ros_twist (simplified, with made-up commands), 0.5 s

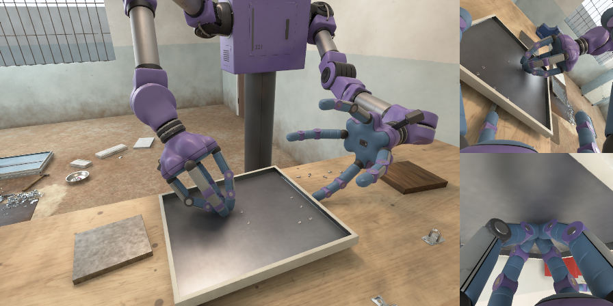R 691 -416 31, 50 39 -77, 2 88 47, 1, tips 0 -7 176, 9 4 178, -3 14 181, -15 0 181. L 728 -197 132, 3 -100 -7, 0 -7 100, 195, tips 0 110 179, 110 0 179, -1 -110 179, -110 0 179. Camera 1119 -536 374, -85 28 -44, 33 94 -3

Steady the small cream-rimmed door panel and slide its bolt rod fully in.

right_twist: {linear: {x: 0.001, y: 0.000, z: 0.002}, angular: {x: 0.00, y: 0.00, z: 0.00}}
right_gripper: {position: 0.024}
right_thumb: {thumb_x: 0.000, thumb_y: 0.000, thumb_z: 0.000}
right_index: {index_x: 0.000, index_y: 0.000, index_z: 0.000}
right_middle: {middle_x: 0.000, middle_y: 0.000, middle_z: 0.000}
right_ring: {ring_x: 0.000, ring_y: 0.000, ring_z: 0.000}
left_twist: {linear: {x: 0.000, y: -0.013, z: -0.001}, angular: {x: 0.00, y: 0.00, z: 0.00}}
left_gripper: {position: 0.195}
left_thumb: {thumb_x: 0.000, thumb_y: 0.000, thumb_z: 0.000}
left_index: {index_x: 0.000, index_y: 0.000, index_z: 0.000}
left_middle: {middle_x: 0.003, middle_y: 0.000, middle_z: 0.001}
left_ring: {ring_x: 0.000, ring_y: 0.000, ring_z: 0.000}
